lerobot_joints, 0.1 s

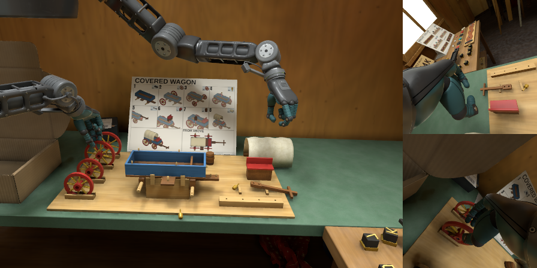R joints 10 28 -84 116 20 -49 -38, 129 85 926, 25 11 -96, -41 91 0, 24, tips 15 27 124, 23 67 125, 6 67 125, -10 40 66. L joints 39 22 -17 56 54 -64 -46, 673 286 1013, 0 -1 -100, -75 66 0, 11, tips 17 -29 106, 18 -65 107, 6 -43 74, -10 -40 66. Torso joints 576. Base. Camera 797 -569 1308, -37 85 -37, 91 41 3
{"right_j1.pos": 10.0, "right_j2.pos": 28.4, "right_j3.pos": -84.1, "right_j4.pos": 116.1, "right_j5.pos": 20.5, "right_j6.pos": -49.5, "right_j7.pos": -37.9, "right_grip.pos": 25, "right_thumb_x.pos": 14.7, "right_thumb_y.pos": 27.3, "right_thumb_z.pos": 124.1, "right_index_x.pos": 23.3, "right_index_y.pos": 66.7, "right_index_z.pos": 125.1, "right_middle_x.pos": 5.9, "right_middle_y.pos": 66.7, "right_middle_z.pos": 125.1, "right_ring_x.pos": -10.1, "right_ring_y.pos": 40.3, "right_ring_z.pos": 66.3, "left_j1.pos": 38.7, "left_j2.pos": 21.9, "left_j3.pos": -17.5, "left_j4.pos": 55.9, "left_j5.pos": 53.7, "left_j6.pos": -63.5, "left_j7.pos": -46.0, "left_grip.pos": 11, "left_thumb_x.pos": 17.5, "left_thumb_y.pos": -28.8, "left_thumb_z.pos": 106.4, "left_index_x.pos": 17.9, "left_index_y.pos": -65.4, "left_index_z.pos": 107.4, "left_middle_x.pos": 6.3, "left_middle_y.pos": -43.4, "left_middle_z.pos": 73.8, "left_ring_x.pos": -10.2, "left_ring_y.pos": -40.4, "left_ring_z.pos": 65.9, "t1.pos": 576.5, "forward.pos": 0.0, "left.pos": 0.0, "turn_left.pos": 0.0}

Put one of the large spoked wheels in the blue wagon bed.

{"right_j1.pos": 9.9, "right_j2.pos": 28.4, "right_j3.pos": -84.1, "right_j4.pos": 116.1, "right_j5.pos": 20.5, "right_j6.pos": -49.5, "right_j7.pos": -37.8, "right_grip.pos": 19, "right_thumb_x.pos": 14.7, "right_thumb_y.pos": 31.3, "right_thumb_z.pos": 124.1, "right_index_x.pos": 23.3, "right_index_y.pos": 63.1, "right_index_z.pos": 125.1, "right_middle_x.pos": 5.9, "right_middle_y.pos": 62.2, "right_middle_z.pos": 125.1, "right_ring_x.pos": -10.1, "right_ring_y.pos": 40.3, "right_ring_z.pos": 66.5, "left_j1.pos": 38.7, "left_j2.pos": 21.9, "left_j3.pos": -17.5, "left_j4.pos": 55.9, "left_j5.pos": 53.7, "left_j6.pos": -63.6, "left_j7.pos": -46.0, "left_grip.pos": 11, "left_thumb_x.pos": 17.5, "left_thumb_y.pos": -29.1, "left_thumb_z.pos": 106.4, "left_index_x.pos": 17.8, "left_index_y.pos": -65.5, "left_index_z.pos": 107.5, "left_middle_x.pos": 6.3, "left_middle_y.pos": -43.4, "left_middle_z.pos": 73.9, "left_ring_x.pos": -10.2, "left_ring_y.pos": -40.4, "left_ring_z.pos": 66.0, "t1.pos": 576.5, "forward.pos": 0.0, "left.pos": 0.0, "turn_left.pos": 0.0}
